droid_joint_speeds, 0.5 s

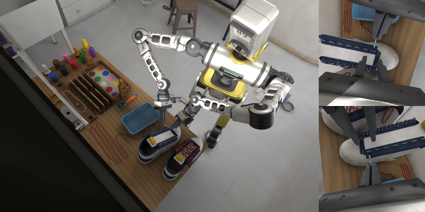R joints 47 83 -83 138 11 -33 11, 381 -210 849, 68 38 -63, 74 -31 60, 3. L joints 108 -9 -119 106 55 -56 20, 389 -137 877, 53 -30 -79, -73 31 -61, 28. Torso joints 371. Base. Camera 823 -51 1859, -45 -19 -87, -48 88 5

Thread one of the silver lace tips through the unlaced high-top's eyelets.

[0.05, -0.19, 0.02, 0.02, 0.09, -0.29, -0.06, 1.00, -0.10, 0.01, -0.06, -0.10, -0.10, 0.10, -0.02, 0.86, 0.000, 0.000, 0.000, 0.000]
